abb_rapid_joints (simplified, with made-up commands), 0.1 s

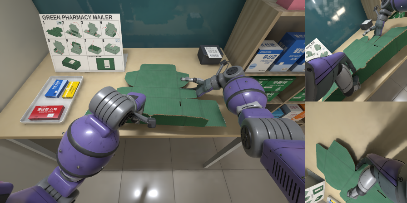R joints 69 10 -8 36 64 -80 81, 625 -82 67, 10 99 -5, 10 -6 -99, 68, tips 15 6 125, 21 89 126, 4 88 125, -12 89 121. L joints 30 15 -29 137 0 -104 28, 392 85 122, 0 0 -100, -100 8 0, 0, tips 17 -35 106, 19 -50 107, 7 -45 63, -10 -43 55. Torso joints 465. Base. Head 7 53. Camera 144 9 545, 60 7 -79, 12 -99 0
T_ROB_R: MoveAbsJ [68.9,10.2,-8.5,36.1,64.0,-79.8,81.3], v10, fine, tool0;
T_ROB_R: g_MoveTo 67.7;
T_ROB_R: Set_thumb [15.1,5.8,124.9];
T_ROB_R: Set_index [20.9,88.8,125.6];
T_ROB_R: Set_middle [4.1,88.3,125.3];
T_ROB_R: Set_ring [-12.4,88.8,121.4];
T_ROB_L: MoveAbsJ [30.2,14.6,-28.6,136.8,0.5,-103.7,28.0], v10, fine, tool0;
T_ROB_L: g_MoveTo 0.0;
T_ROB_L: Set_thumb [17.5,-35.3,105.9];
T_ROB_L: Set_index [19.5,-49.7,107.3];
T_ROB_L: Set_middle [6.6,-44.7,62.8];
T_ROB_L: Set_ring [-10.3,-43.1,55.3];
Set_torso [465.2];
Set_base [0.0,0.0,0.0];
Set_head [6.9,52.6];

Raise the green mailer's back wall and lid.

T_ROB_R: MoveAbsJ [70.2,9.9,-8.5,33.8,64.0,-79.3,80.3], v100, fine, tool0;
T_ROB_R: g_MoveTo 67.9;
T_ROB_R: Set_thumb [15.1,5.6,124.9];
T_ROB_R: Set_index [20.9,88.7,125.6];
T_ROB_R: Set_middle [4.1,88.5,125.3];
T_ROB_R: Set_ring [-12.4,88.6,121.4];
T_ROB_L: MoveAbsJ [22.8,17.6,-30.7,135.4,-4.7,-91.9,30.2], v300, fine, tool0;
T_ROB_L: Set_thumb [18.0,-42.0,102.6];
T_ROB_L: Set_index [20.3,-43.3,103.1];
T_ROB_L: Set_middle [6.5,-44.7,62.7];
T_ROB_L: Set_ring [-10.2,-42.7,55.6];
